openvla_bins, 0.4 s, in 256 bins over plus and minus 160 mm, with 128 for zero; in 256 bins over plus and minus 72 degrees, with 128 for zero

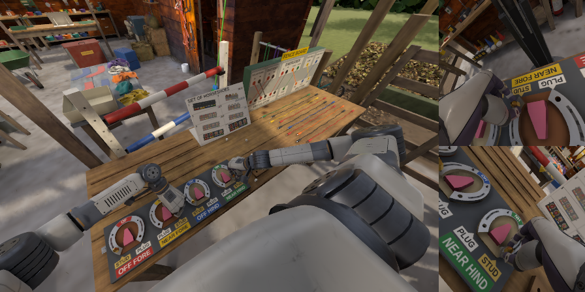R 76 150 752, 0 67 74, -81 -44 40, 3, tips 16 34 124, 16 59 125, 6 44 63, -10 42 56, -22 42 51. L -185 284 633, 0 66 75, -80 -45 39, 3, tips 16 -33 124, 16 -58 125, 7 -45 63, -10 -43 56, -22 -42 51. Base. Camera 1573, 0 -67 -75

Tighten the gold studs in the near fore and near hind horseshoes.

128 127 128 128 177 182 0 128 124 130 128 132 130 128 128 128 128 128 128 128 128 128 129 128 128 128 175 180 0 127 132 130 127 123 130 128 128 128 128 128 128 128 128 128 128 128 128
